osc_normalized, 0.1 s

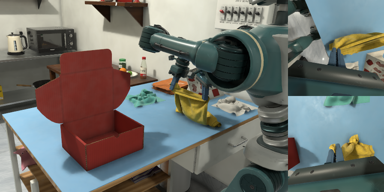R 543 -59 155, 22 18 -96, 19 -97 -14, 3. L 340 -67 161, 6 -16 -98, 90 -41 12, 3. Base. Camera -373 894 570, 72 -60 -33, -63 -78 3

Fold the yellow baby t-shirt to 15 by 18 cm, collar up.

[0.002, 0.066, -0.067, 0.011, 0.002, 0.012, 1.00, -0.001, 0.067, -0.070, 0.004, 0.004, 0.000, 1.00, 0.000, 0.000, 0.000]
